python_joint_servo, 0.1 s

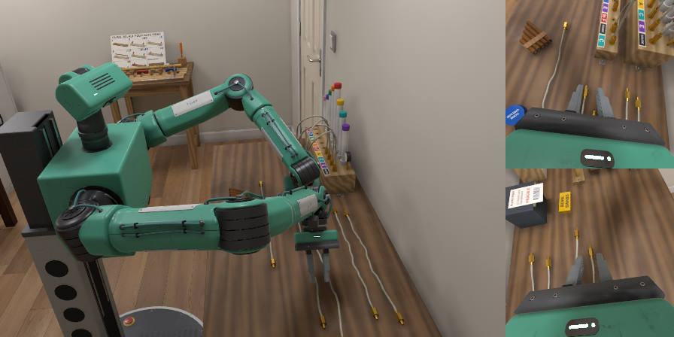R joints 105 23 -120 90 86 -102 -28, 625 -239 116, -1 -64 -76, -100 0 1, 26. L joints 108 12 -126 84 95 -98 -26, 630 169 122, 0 65 -76, 100 0 0, 26. Torso joints 526. Base. Camera 456 -1064 921, 2 87 -49, 100 -5 -6
right.servo_j([1.829, 0.399, -2.100, 1.565, 1.505, -1.782, -0.489])
right.gripper.move(0.026)
left.servo_j([1.890, 0.206, -2.191, 1.471, 1.661, -1.714, -0.447])
left.gripper.move(0.026)
torso.move(0.526)
base.move(0.000, 0.000, 0.000)

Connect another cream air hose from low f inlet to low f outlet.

right.servo_j([1.769, 0.319, -2.108, 1.329, 1.469, -1.736, -0.629])
left.servo_j([1.817, 0.137, -2.208, 1.235, 1.624, -1.690, -0.586])
